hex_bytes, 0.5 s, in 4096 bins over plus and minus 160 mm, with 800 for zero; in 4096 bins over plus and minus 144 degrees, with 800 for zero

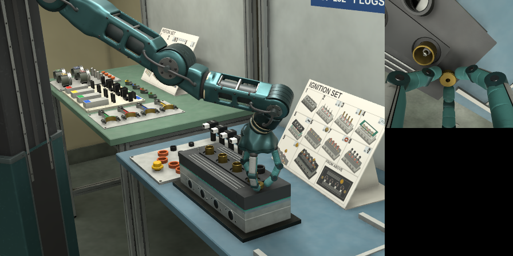R 138 592 1263, 1 100 0, 59 0 -81, 25, tips 0 -21 151, 17 10 151, -19 11 152. Base. Camera 715, -2 33 95, 100 6 0

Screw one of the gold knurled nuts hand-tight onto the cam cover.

7FF8018048007FEA98F5180086E7D278C7C17C38797B97BB800800800
